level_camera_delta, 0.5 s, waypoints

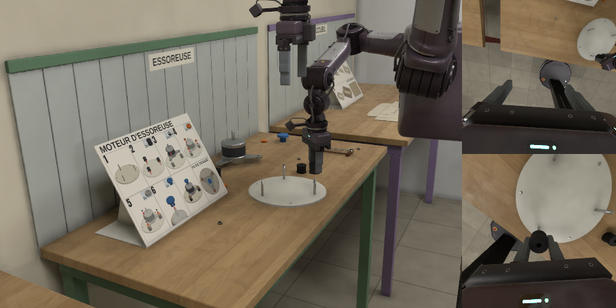R 252 517 1442, 0 100 0, -29 0 96, 34. L 137 167 1084, 0 100 0, 43 0 90, 110. Base. Camera 619, -1 31 95, 100 3 0

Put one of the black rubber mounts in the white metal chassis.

R502523501500500500496 L500500500500500500500 B500500500
